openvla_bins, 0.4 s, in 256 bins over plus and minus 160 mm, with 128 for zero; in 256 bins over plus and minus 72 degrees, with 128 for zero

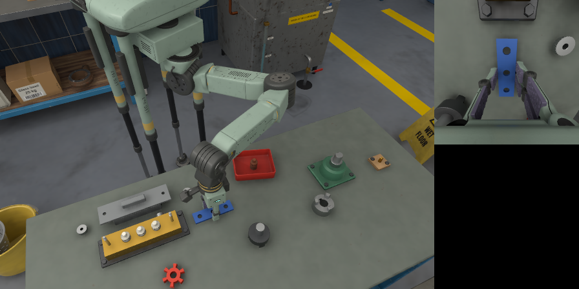R -13 193 873, 2 64 77, -38 -70 60, 34. Base. Camera 1670, -2 -64 -77

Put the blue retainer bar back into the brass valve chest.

127 119 118 128 128 128 56 128 128 128
